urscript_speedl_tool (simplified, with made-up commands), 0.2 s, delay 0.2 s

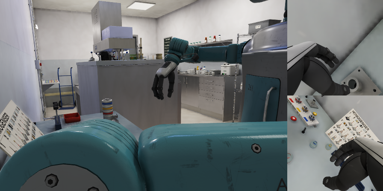R 82 135 752, 0 100 0, -75 0 -66, 38, tips 14 20 124, 24 73 125, 7 73 125. L -138 261 82, 0 100 0, 95 0 31, 57, tips 15 -11 125, 24 -83 125, 6 -83 125. Base. Camera 393, -1 18 98, 100 3 0

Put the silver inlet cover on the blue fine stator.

right: speedl(in_tool([0.000, 0.000, 0.000, 0.00, 0.00, 0.00]), a=5)
right: rq_move(154)
right: set_thumb([0.000, 0.000, 0.000])
right: set_index([0.000, 0.000, 0.000])
right: set_middle([0.000, 0.000, 0.000])
left: speedl(in_tool([-0.003, -0.001, 0.003, 0.00, 0.00, 0.00]), a=5)
left: rq_move(102)
left: set_thumb([0.000, 0.000, 0.000])
left: set_index([0.000, 0.000, 0.000])
left: set_middle([0.000, 0.000, 0.000])
set_base([0.000, 0.000, 0.00])
